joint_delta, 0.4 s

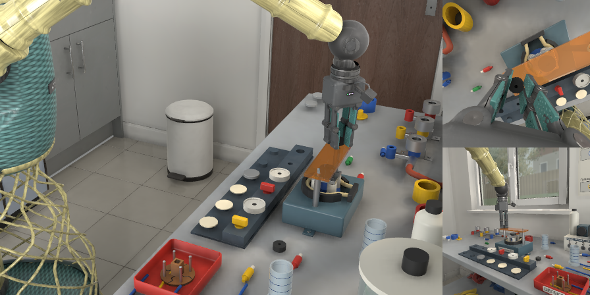R joints 129 -1 -2 69 3 -59 65, 932 -231 158, 1 0 -100, -92 -39 -1, 24. Torso joints 553. Camera 680 -1482 747, -1 90 -45, 100 2 1

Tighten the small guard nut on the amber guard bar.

R500497496499505499516512
